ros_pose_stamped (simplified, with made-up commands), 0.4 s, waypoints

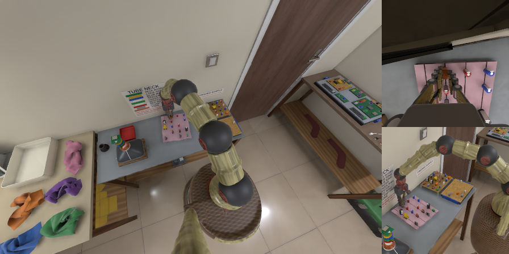R 709 212 39, 0 0 -100, -5 -100 0, 12. Camera 45 180 998, 47 -11 -88, -22 -97 0
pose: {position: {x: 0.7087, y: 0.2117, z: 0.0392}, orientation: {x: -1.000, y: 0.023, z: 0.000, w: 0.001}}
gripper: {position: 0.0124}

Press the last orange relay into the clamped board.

pose: {position: {x: 0.7089, y: 0.2119, z: 0.0489}, orientation: {x: -1.000, y: 0.023, z: 0.000, w: 0.001}}
gripper: {position: 0.0000}
